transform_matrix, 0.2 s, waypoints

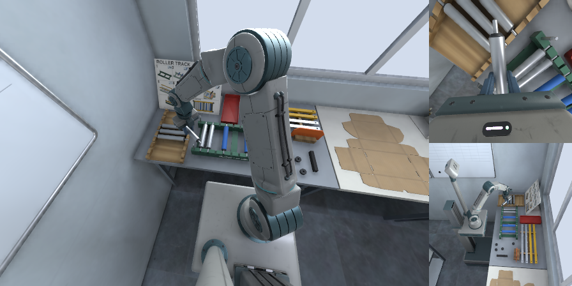R 410 353 135, 0 1 -100, 76 -66 0, 27. Base. Camera -9 160 731, 52 7 -85, 14 -99 0
matrix: 0.656 0.755 0.002 0.410 0.755 -0.656 0.008 0.353 0.008 -0.004 -1.000 0.135; gripper: 0.027
base: 0.000 0.000 0.000

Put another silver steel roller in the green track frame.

matrix: 0.843 0.538 -0.004 0.423 0.538 -0.843 -0.002 0.302 -0.004 -0.001 -1.000 0.135; gripper: 0.000
